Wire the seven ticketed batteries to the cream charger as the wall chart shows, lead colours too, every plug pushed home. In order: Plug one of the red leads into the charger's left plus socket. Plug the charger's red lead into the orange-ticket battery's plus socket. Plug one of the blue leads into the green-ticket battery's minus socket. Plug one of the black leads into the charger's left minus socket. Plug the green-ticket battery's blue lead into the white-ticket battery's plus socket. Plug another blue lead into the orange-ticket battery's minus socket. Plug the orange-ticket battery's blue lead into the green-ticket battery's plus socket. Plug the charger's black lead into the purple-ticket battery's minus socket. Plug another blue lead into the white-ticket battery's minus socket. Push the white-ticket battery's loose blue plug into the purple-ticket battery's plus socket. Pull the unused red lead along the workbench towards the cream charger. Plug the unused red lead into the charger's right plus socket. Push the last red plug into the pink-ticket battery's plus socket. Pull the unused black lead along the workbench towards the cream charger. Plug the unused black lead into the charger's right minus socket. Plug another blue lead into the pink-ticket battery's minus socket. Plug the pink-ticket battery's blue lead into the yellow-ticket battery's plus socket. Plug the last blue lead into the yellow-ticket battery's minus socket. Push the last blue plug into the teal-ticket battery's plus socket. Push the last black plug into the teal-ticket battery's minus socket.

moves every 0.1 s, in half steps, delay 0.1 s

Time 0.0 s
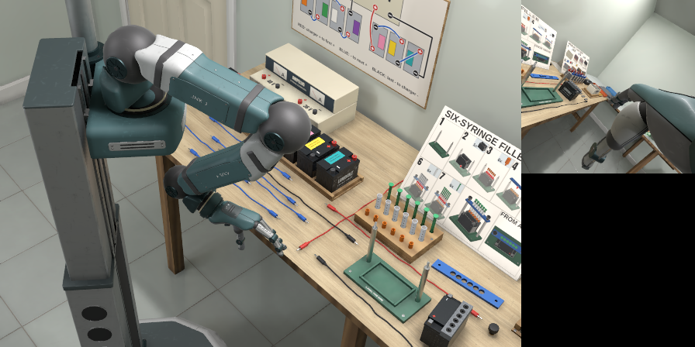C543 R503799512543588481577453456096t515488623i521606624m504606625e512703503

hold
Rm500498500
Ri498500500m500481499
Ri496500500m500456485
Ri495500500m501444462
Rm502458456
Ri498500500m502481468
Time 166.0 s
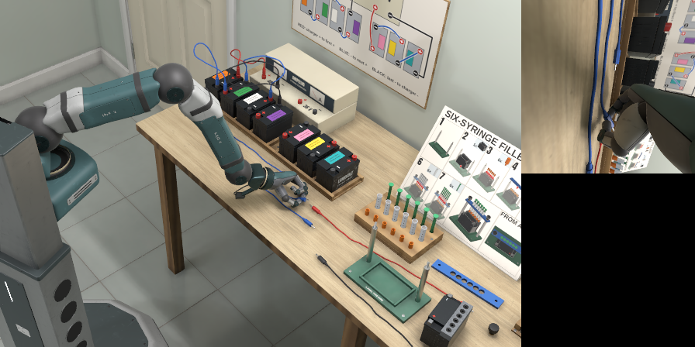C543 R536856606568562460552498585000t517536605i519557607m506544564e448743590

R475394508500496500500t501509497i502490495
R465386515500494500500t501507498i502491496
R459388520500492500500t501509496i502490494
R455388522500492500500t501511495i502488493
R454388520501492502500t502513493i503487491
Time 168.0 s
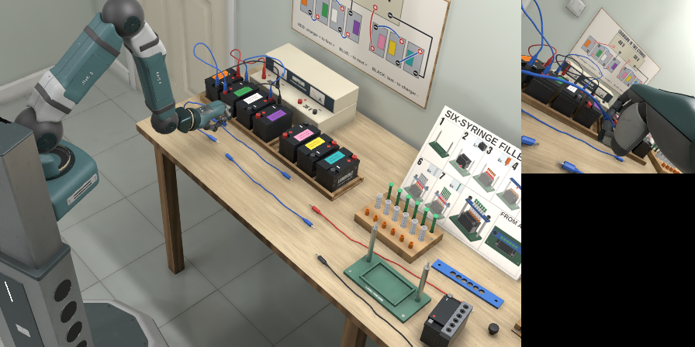C543 R475826657537585539577449539000t517536605i519556608m506545563e420708608

R501510557557516534500t503515492
R525484555557518534500
R544466554555518535500
R560466558555518535500
R568478560552518532500
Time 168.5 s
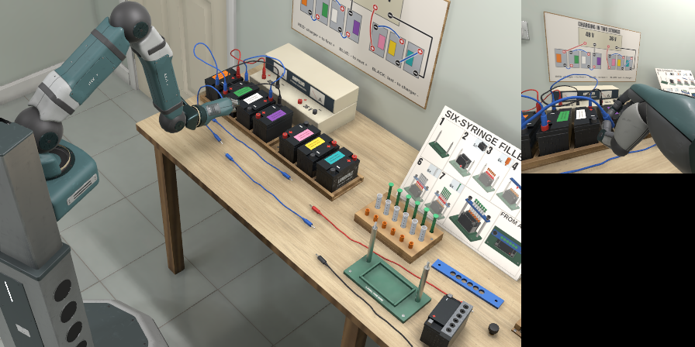C543 R479823675521563575595467501000t518536605i519556608m506545563e422717616

R564504553540514527500
R556526541529510519500
R548532530520506513500
R537530520512504507500
R521518505506502504500
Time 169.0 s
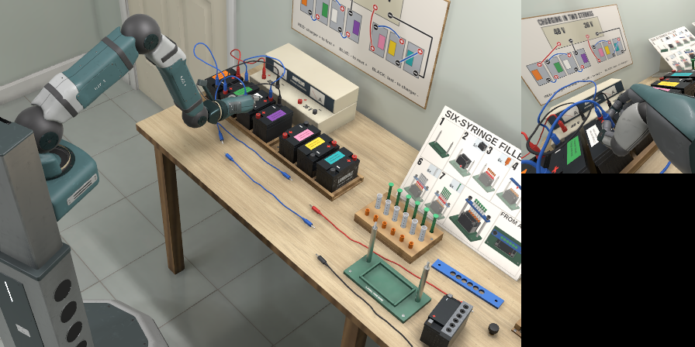C543 R494826691518542589598490485000t518536605i519556608m506545563e427728621

R509506496
Rt502513494i504485489
Rt501509497i503489492m500500499
Rt501505499i502492495
hold
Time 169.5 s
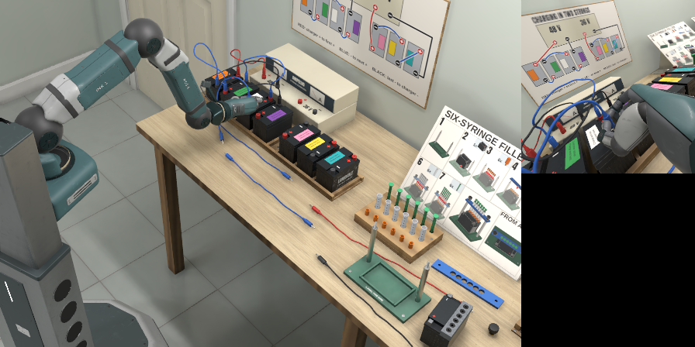C543 R495828691518541590598491484000t517536606i518556608m506545562e428731622

R503500496t501506498
Rt501507497m500500501
R503500496
hold
hold
hold
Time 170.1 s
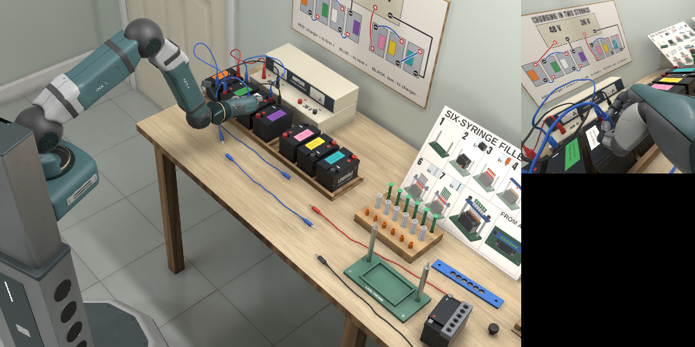C543 R495827691518541589598491484001t517535606i520556608m506545563e428731622

R502504495503502510500
R502508495505504520500
R502510495505506524500
R499508494504506522500
R499506494502504513500
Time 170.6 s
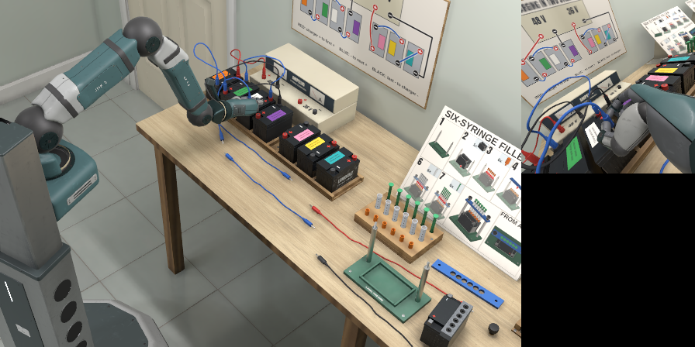C543 R495829691516540590598506480001t517535606i520556608m506545563e427730622

R502506495
R503508496
R502508495500500500500
R502508495
R502508495
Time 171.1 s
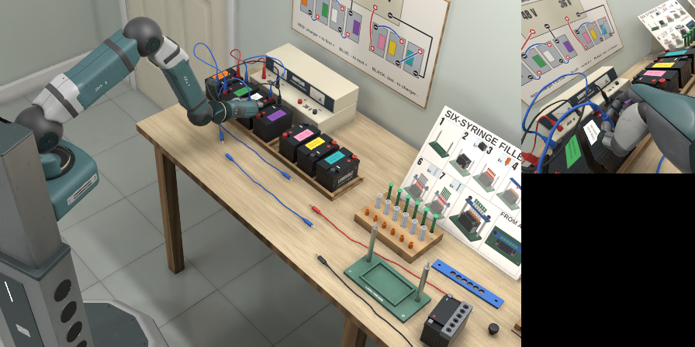C543 R495831691515540590597509479001t517535606i520556608m506545563e427730622

Rt502508497i501491494
Rt502510496i501490493
Rt502512495i502488492
Rt502513493i502487490
Rt503515492i504485489
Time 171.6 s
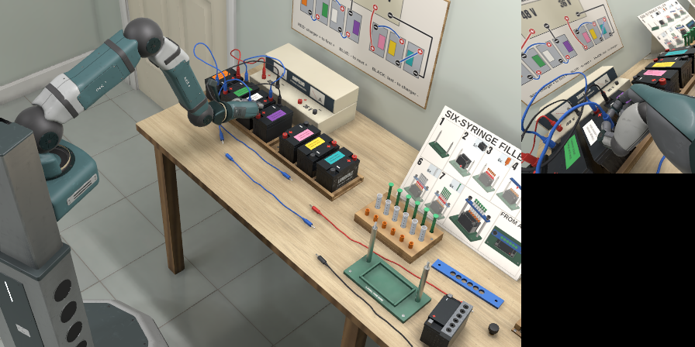C543 R496831691516540590597509479001t517535606i518556608m506545563e428731622

R499504494t503516491i504484488
R500506496497496490500t503514493i503485489
R497510495496494478500i504484489
R497514495496494478500t503515493i504484488
R499518494496496482500
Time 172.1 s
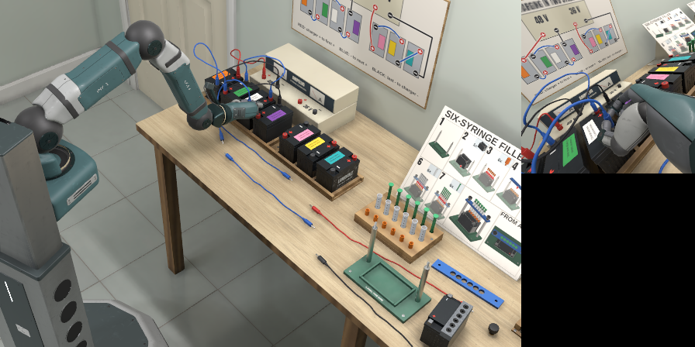C543 R495832692517540590598498482000t518536605i519556607m506545563e428733623

R499518494497496481500t502515493
R499520494497496484500
R499526494496498488500
R497528495499498494500
R497526495t499516491i503484490
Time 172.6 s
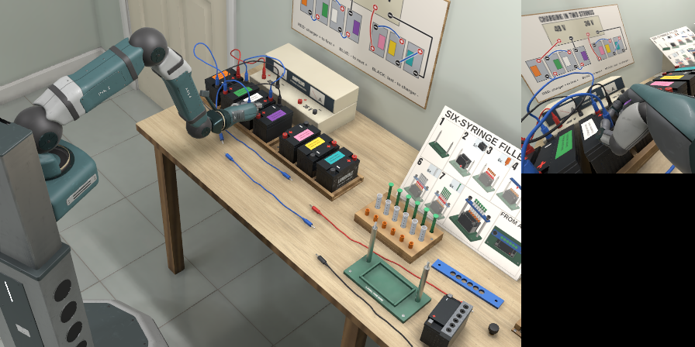C543 R495835692520540589597483485000t521537605i519557607m506545563e430739624

R498520492500500500500
hold
hold
R499518494
hold
hold
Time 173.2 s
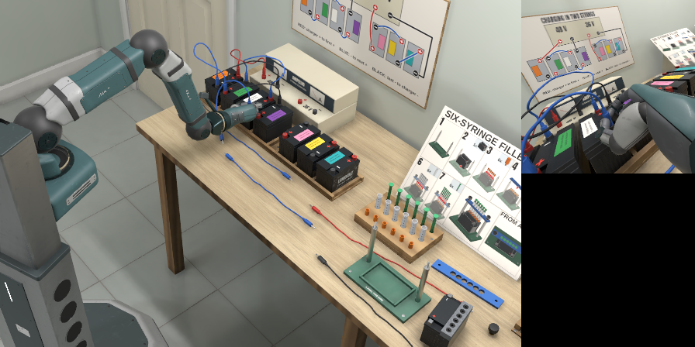C543 R495835692521539590597482485000t522537605i520557607m506545563e430741624

hold
hold
R500508496t499513493i502486492
R502500495500500500500t499506497i500494497
R502500495t500499500i501500500
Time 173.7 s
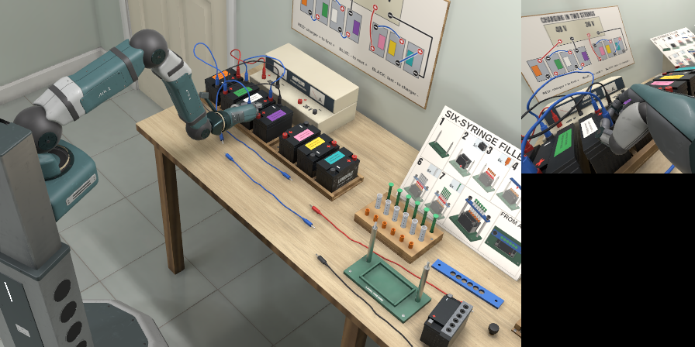C543 R495835692521540589597482486000t521537605i519557607m506545563e430740624

R500500496502500499500t501497501i501502500
R501502497t500496501i500504500
R501500493t498494500i499507499m500499504
R497490477502502499500t497493501i499508499m500498507
R489480456500504500500t497496500i499504500m500498507
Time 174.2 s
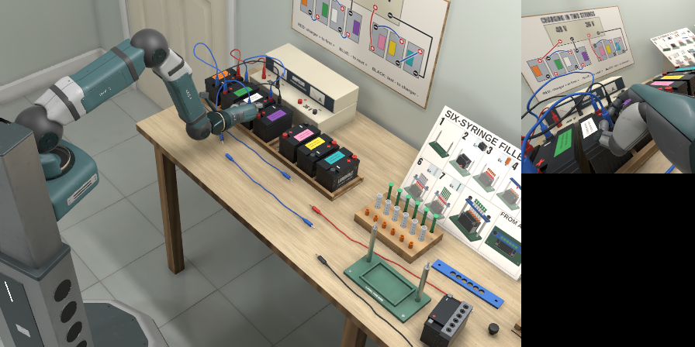C543 R495835691521540589597482485006t521532606i519562608m506545563e430740624

R474480439487502502500m500499507
R462488436475500503500t498500500m500500505
R453512454461492508500t499500500
R449534474450484511500
R449546483445478511500
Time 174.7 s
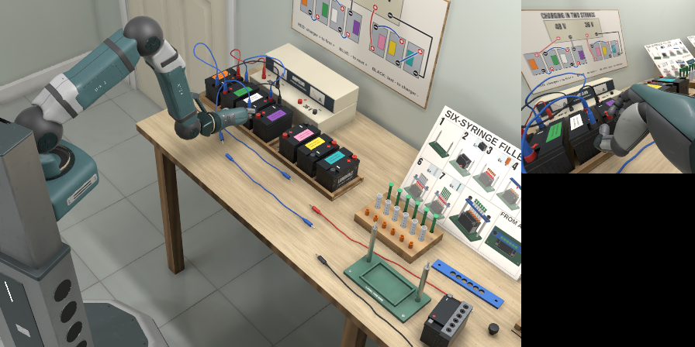C543 R487833678519555581598482489011t518528606i518566607m506543573e428727619

R451550486446476513500m500500501
R457554490453476512500
R467556492459476511500
R483552493470482508500
R496542496485490505500
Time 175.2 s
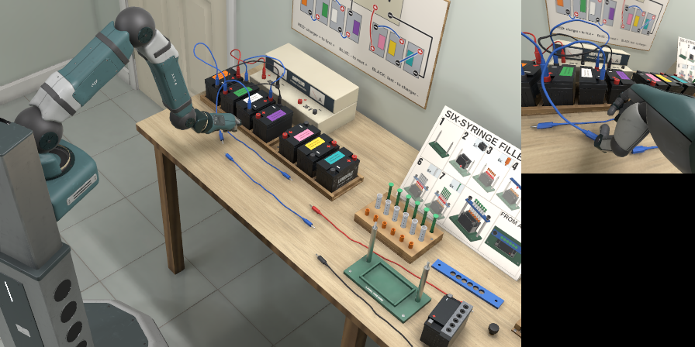C543 R474848674498587549598493516011t518528606i518566608m506543574e424722620

R501524497
R503508496
R502500495500500500500
hold
R502502499
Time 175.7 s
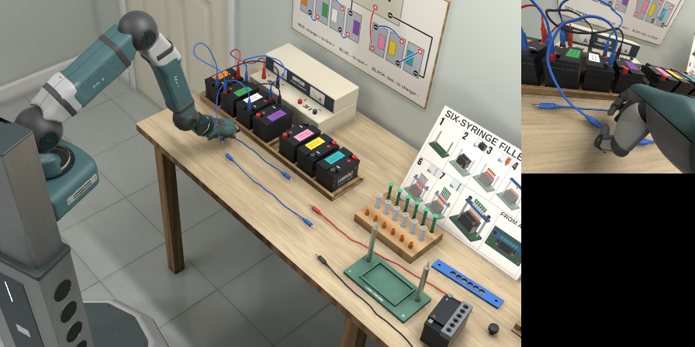C543 R473854674494590542598496521011t518528606i518566608m506543574e425725621

R501510515500498500500
R496520529503496501500
R496528524503496501500
R499528512t500505500i500495500
R499520503
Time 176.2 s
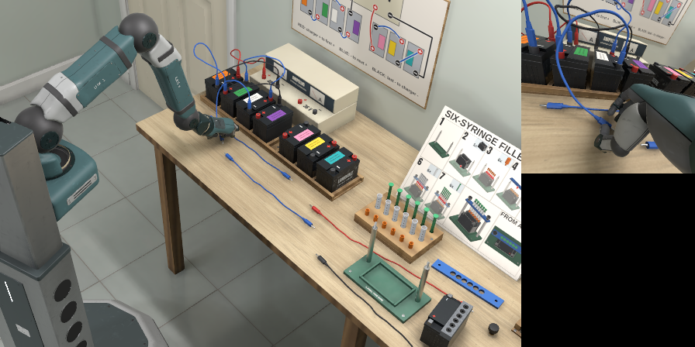C543 R472857679493590543597497523011t518528606i518566608m506543574e425730624

Ri500495500
Ri500495500
R502500495t500501500i501495500
Rt500501500i501495500
Rt500503500i501495500
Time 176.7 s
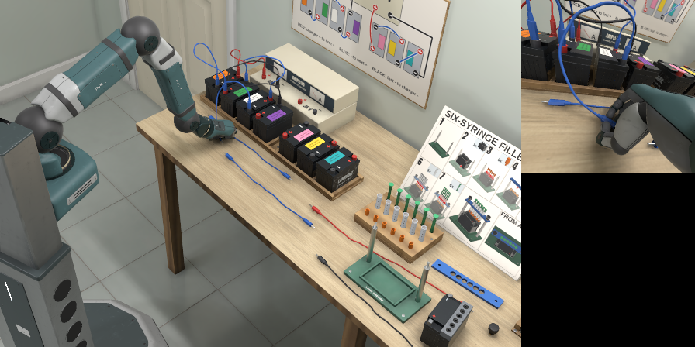C543 R472860680493590543597497523002t518533606i518558608m506543574e425732625

Rt500500499i500499499
Rt500502498i500498498m500500498
Rt501504497i501496497m500500497
Rm500500497
Rt501505498i501494498m500500497
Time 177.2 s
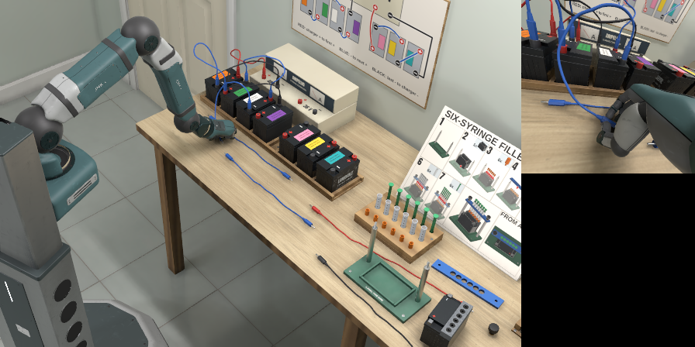C543 R472860680493590543597497523001t518534606i519556608m507543573e425732625

Rt500505498m500500497
Rm500500497
Rt500506498i501494497m500500497
Rm500500497
R503500496497498499500
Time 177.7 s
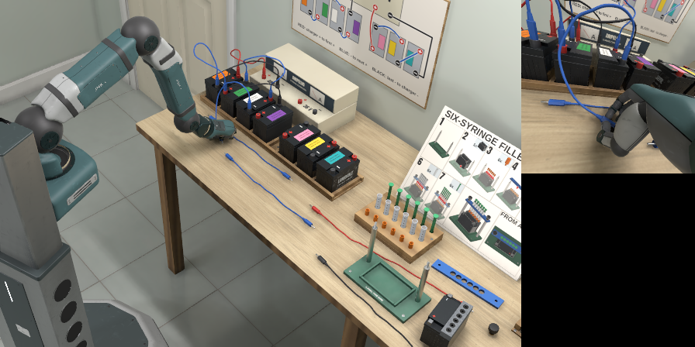C543 R472860680493590543597497523000t518534606i519556608m507543568e425732625

R503502496492490497500m500500497
R501504497482482495500
R501504497474474493500
R503502496470466488500m500501498
R501502497467456483500
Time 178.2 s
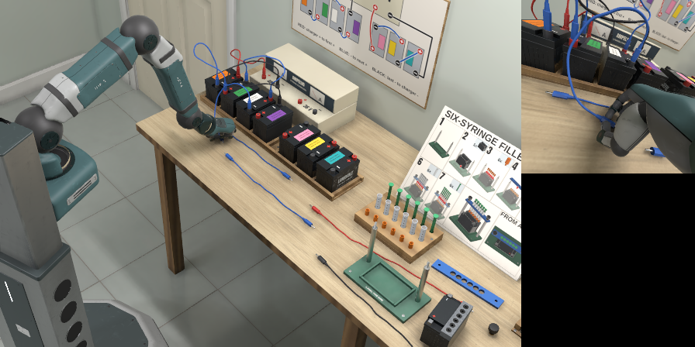C543 R472860680492595530593497536000t518535606i519556608m507543564e425731625

R502504499464448477500
R501504497464442473500
R499504498463438467500
R499506498467436460500
R498506496472438456500
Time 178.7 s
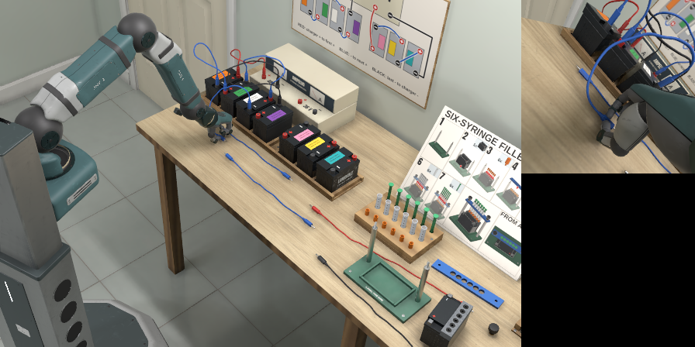C543 R473860679510599497563496578000t518535606i519556608m507544563e423730626

R498506496477444453500
R498506496483450453500
R500506496489458454500
R499506494492466457500
R499506494496474460500
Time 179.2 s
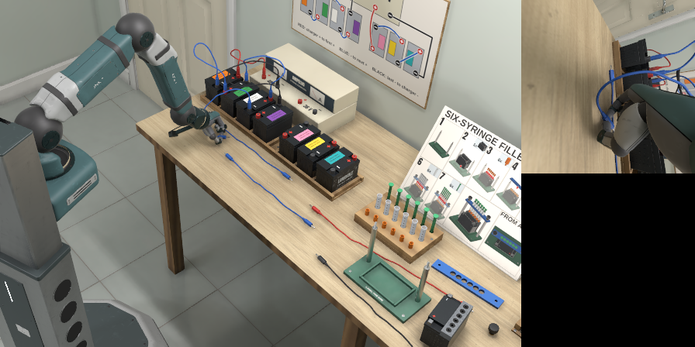C543 R474860679554584494515497599000t517535606i519555608m507544563e422732629

R499508494498480463500
R500508496499484471500
R502506495500490478500
R501506493500494487500
hold
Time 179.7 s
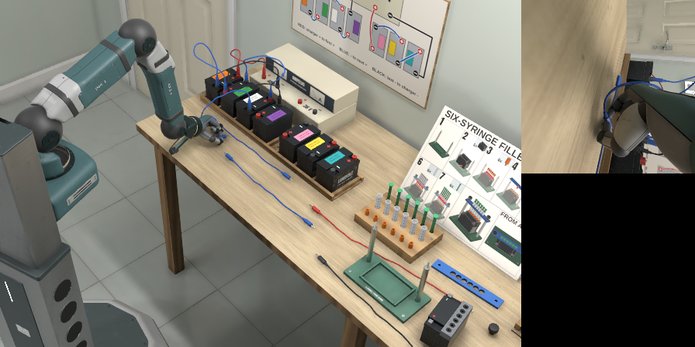C543 R475859680577564505496498600001t518534606i519556608m507544563e422737631

R502506495
hold
Rt501507497i501492496
Rt502513494i502487492m500500501
R502502495503502501500t503517491i504483489
R502482495507506505500t503517490
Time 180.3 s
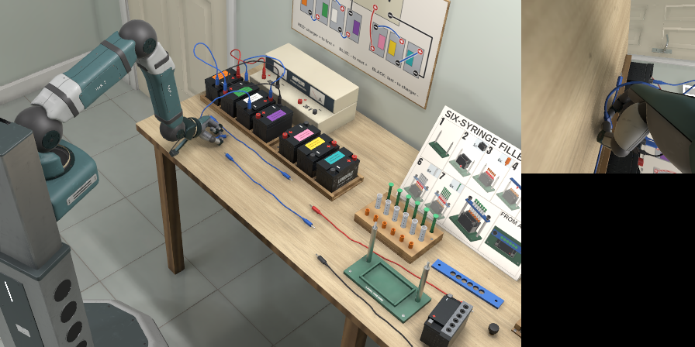C543 R475859680578562505495498600001t518535606i519556608m507544563e423738631

R504456494515512513500t502518490i503483488m500501499
R507434496529522522500
R511424495540530532500
R515422495545534536500
R520420495545534538500
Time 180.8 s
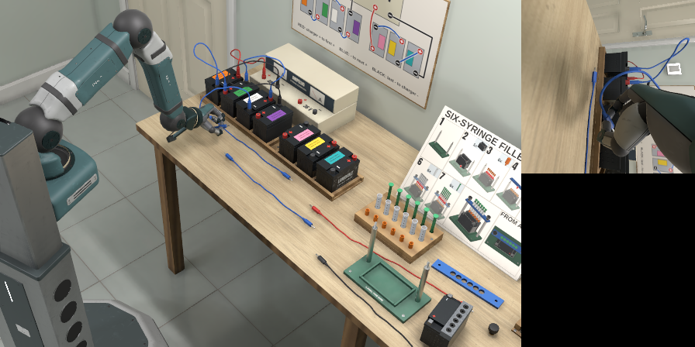C543 R475846679568573507513479597000t518535606i519556608m507545563e420727627

R521418494547534537500
R521418492549534536500
R521420492548532534500
R522422491548532534500
R524422490551532535500
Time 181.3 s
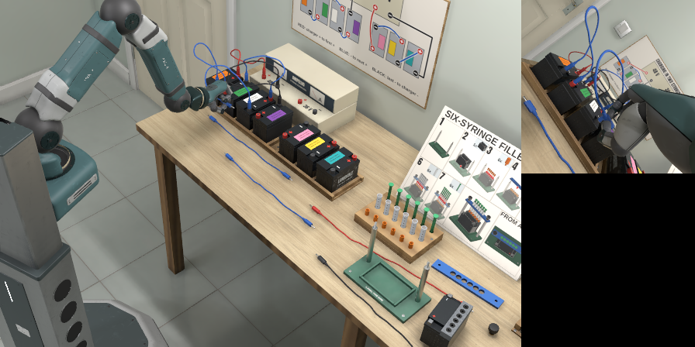C543 R479824680544586525553452570000t517535606i519556608m507545563e416711617

R524428490551530535500
R524434490551528535500
R527440491553528534500
R530452492553528534500
R533468490553526534500
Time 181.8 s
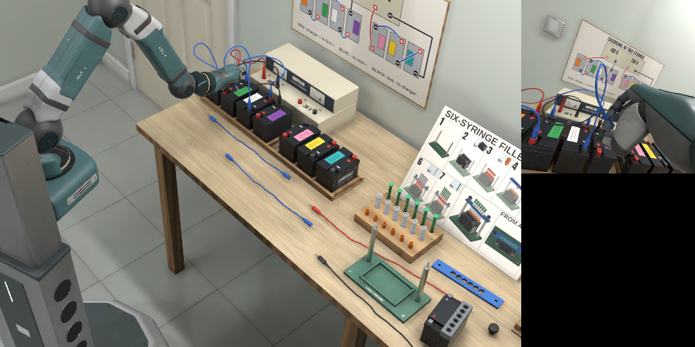C543 R485804680526578556585453526000t517535606i519556608m507545563e412702609

R539492489554526532500
R547522492554526532500
R555562495551524531500
R556594497546520526500
R544598498530512516500
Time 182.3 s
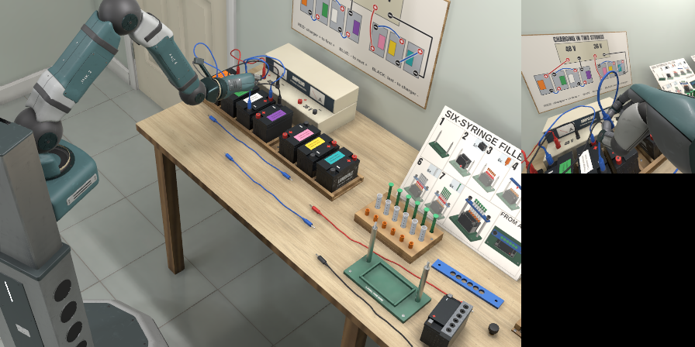C543 R495805681522551583597481486000t517535606i519556608m507545563e420710611

R527586500514506506500
R516568497
R512554496
R507530496
R504510494
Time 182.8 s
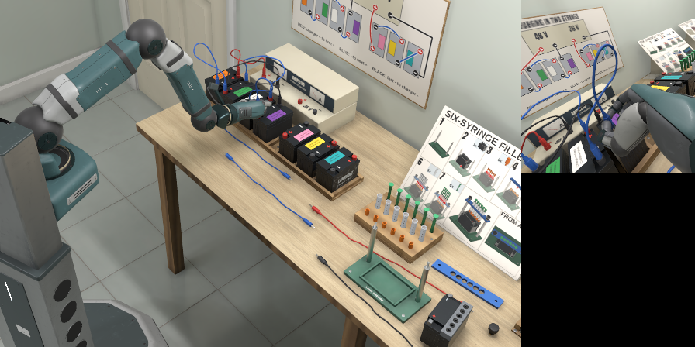C543 R502826683524540588597491478000t517535606i519556608m507545563e430731618

hold
hold
hold
R502508495505502511500
R500514496510506520500
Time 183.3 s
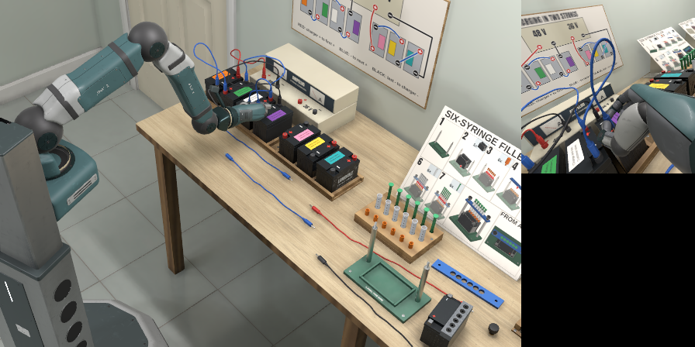C543 R503827683524540588597491478000t517535606i519556608m507545563e431732618

R500512496507504514500
R502508495503502505500
R502508495
R502508495
R502508495
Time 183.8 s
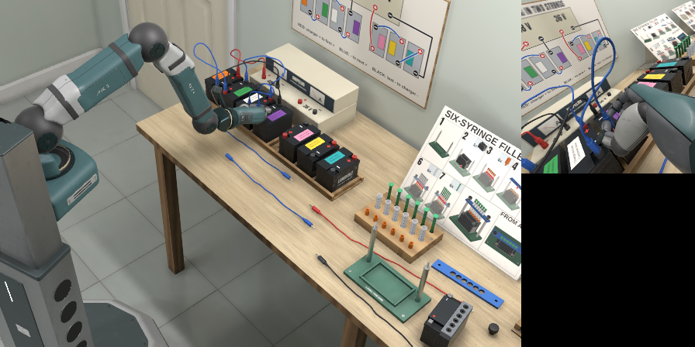C543 R503830683523538589597502475000t517535606i519556608m507545563e431732618

R501508493
hold
hold
hold
hold
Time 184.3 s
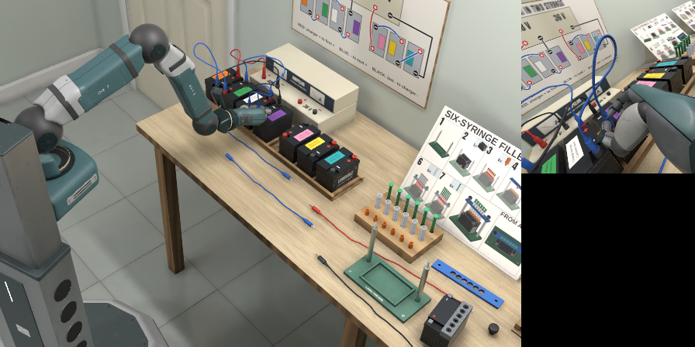C543 R503831683523538590597502475000t517536606i519556608m507545563e431733619

R500508496498498492500
R500510496496496487500
R500514496495496485500
R501518493497496486500
R501518493497498486500
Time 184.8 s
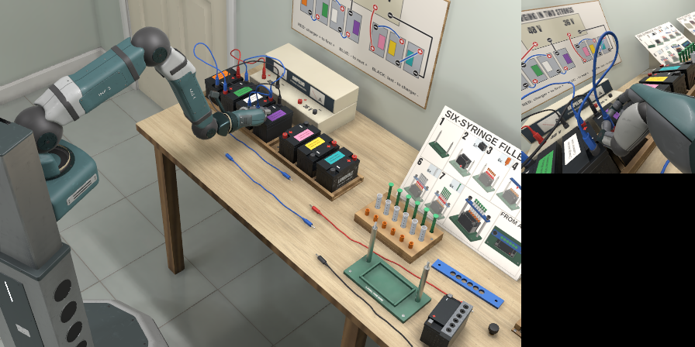C543 R503832684524538589597492477000t518535606i519556608m507545563e432736619

R499522494496498488500
R500526496496498493500
R499528494498498496500
R499524494499500498500
hold
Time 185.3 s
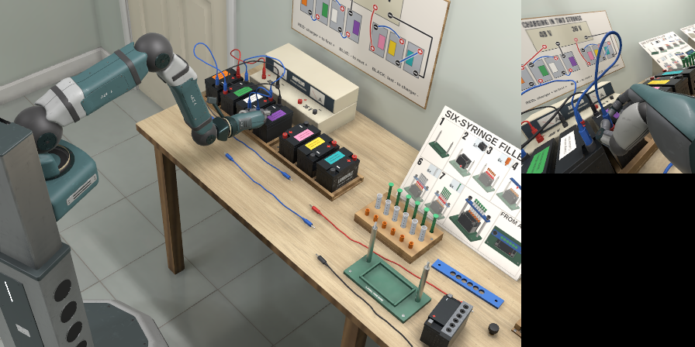C543 R503834683527537589596483479000t520536605i519556607m507545563e434741620

hold
R502510495t500508496i502491495
R502500495500500500500t500499500i500499500
R502498495t500497500i499502500
Rt500496502i499503500
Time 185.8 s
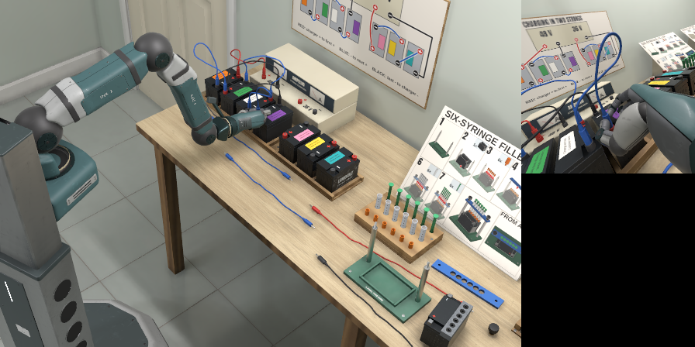C543 R503834683527538589596482479002t521535606i519557608m507545563e433740620

Rt499494499i499509499m500499503
R501498493t498493500i499509499m500499506
R496488473500502500500t498497500i499506500
R483476453498504501500t498499501i499501500m500500506
R456468451490500498500m500500505
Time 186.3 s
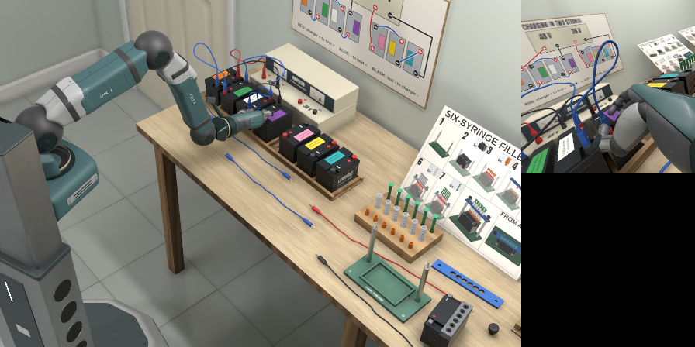C543 R502832680528538588596482478013t519528606i518567607m507544568e433738619

R429462464478492495500i500499500m500499505
R407468497466482494500
R394476525459472494500
R388480540457468490500
R385480543457464490500
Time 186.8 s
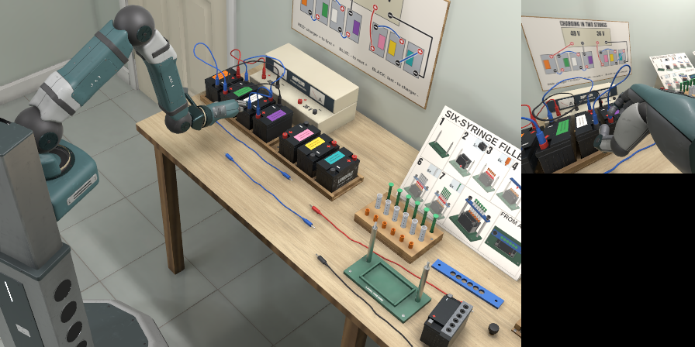C543 R479824677519560578596473498012t518528606i518566607m507543574e424720617

R385480543456460488500
R383482544456458488500
R383482547458456487500
R383482547462454485500
R386482545463452485500
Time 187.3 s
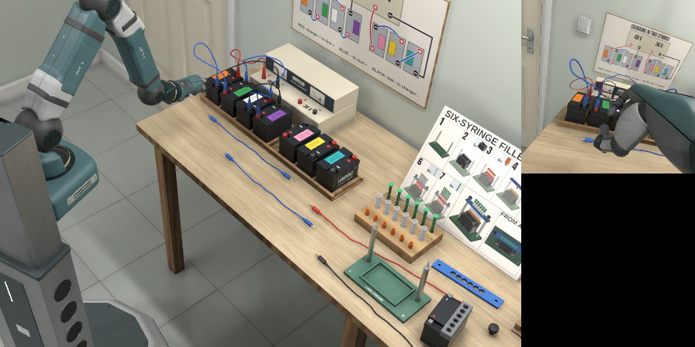C543 R448820688503585553584469544012t518528606i518566607m507543574e405704618

R392484542465454484500
R411488533474462488500
R437492522483474493500
R466496512491486495500
R489498505497494499500
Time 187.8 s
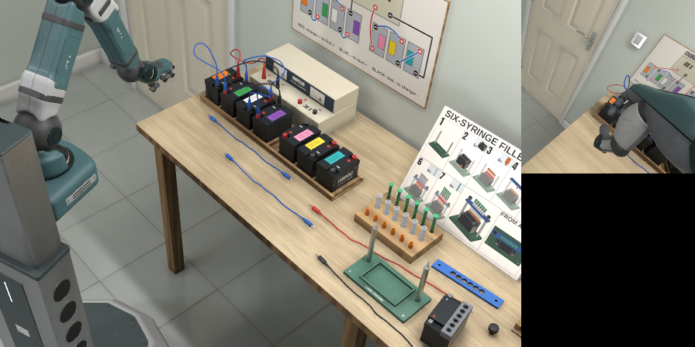C543 R426817695501595531561475575012t518528606i518566607m507543574e392697616

hold
hold
hold
hold
hold
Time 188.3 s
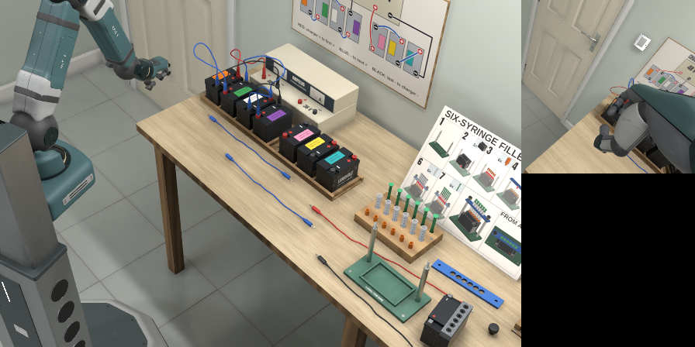C543 R423817696501595530560475576012t518528606i518566607m507543574e391697617

R521502492
R522504491500500500500
R522502489
hold
hold
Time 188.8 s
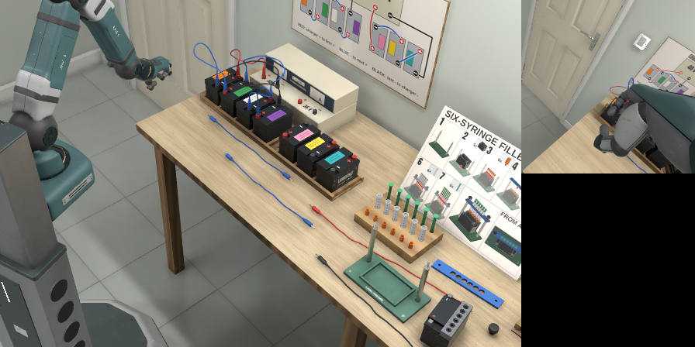C543 R424817696501595530560475576012t518528606i518566607m507543574e392697617

hold
hold
B495500494
R509500491 B484500483
B473501471
